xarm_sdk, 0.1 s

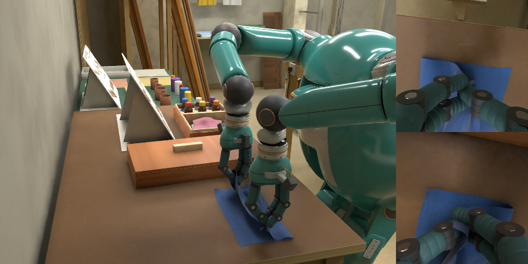R 405 130 46, 0 0 -100, -95 -33 0, 0, tips 0 -5 145, 12 -3 145, -12 4 148. L 392 331 49, 0 -1 -100, 99 11 0, 0, tips 0 6 145, 12 -2 147, -12 0 145. Base. Camera 675 993 502, -18 -92 -34, -98 19 0
right.set_servo_cartesian([404.9, 130.3, 45.9, -180.0, -0.3, -71.0])
right.set_gripper_position(0)
right.move_thumb(0.0, -4.6, 144.9)
right.move_index(11.5, -2.8, 145.2)
right.move_middle(-11.5, 4.0, 147.9)
left.set_servo_cartesian([392.3, 330.7, 49.2, -179.9, 0.4, 96.1])
left.set_gripper_position(0)
left.move_thumb(0.0, 5.9, 144.6)
left.move_index(11.5, -2.1, 147.4)
left.move_middle(-11.5, 0.5, 144.6)
base.move(0.0, 0.0, 0.0)

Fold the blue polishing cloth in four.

right.set_servo_cartesian([406.8, 130.0, 44.1, -179.8, -0.3, -70.9])
right.set_gripper_position(2)
right.move_thumb(0.0, 20.4, 128.9)
right.move_index(11.5, -19.5, 135.3)
right.move_middle(-11.5, -19.6, 134.4)
left.set_servo_cartesian([393.9, 330.7, 48.1, -180.1, 0.4, 96.2])
left.move_thumb(0.0, -17.7, 130.3)
left.move_index(11.5, 19.9, 135.0)
left.move_middle(-11.5, 15.6, 135.3)
base.move(-0.1, -0.1, 0.0)
